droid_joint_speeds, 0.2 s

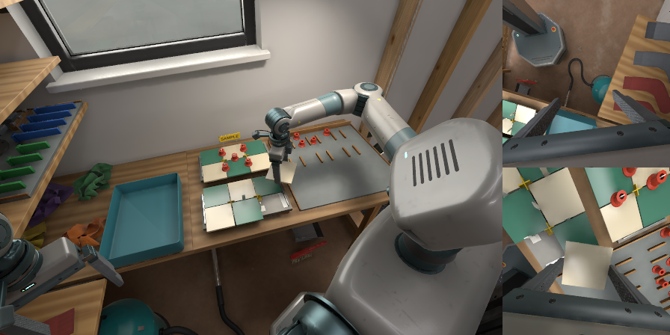R joints 93 42 -90 116 -91 97 45, 543 -217 124, 2 -12 -99, 48 -87 12, 107. L joints -5 119 16 113 121 -88 27, 435 479 315, 0 0 -100, 0 100 0, 128. Torso joints 615. Base. Camera 88 289 817, 56 -43 -70, -65 -75 -6

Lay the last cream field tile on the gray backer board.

[-0.01, -0.28, 0.02, 0.12, 0.16, 0.04, -0.32, 0.24, 0.00, 0.00, 0.00, 0.01, 0.00, 0.01, 0.00, 0.00, 0.003, 0.000, 0.000, 0.00]
